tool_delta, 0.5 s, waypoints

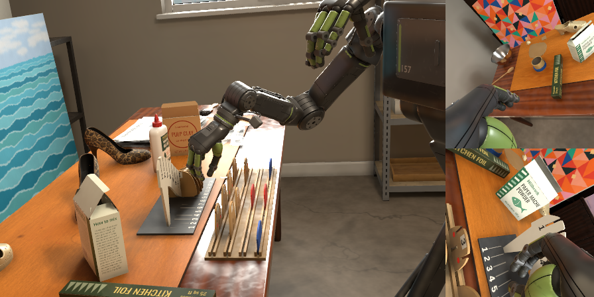R -86 484 1287, -14 98 16, -85 -3 -53, 12, tips 15 33 124, 24 61 126, 6 61 126, -10 40 66, -21 39 59. L 193 142 901, 0 100 0, 92 0 38, 96, tips 15 12 123, 21 -106 124, 4 -106 125, -13 -107 122, -28 -104 102. Base. Camera 625, -3 31 95, 100 8 0

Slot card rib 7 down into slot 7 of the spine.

R604497493512497569501t500500500i500500500m500500500r500500500l500500499 L499500500 B500500500
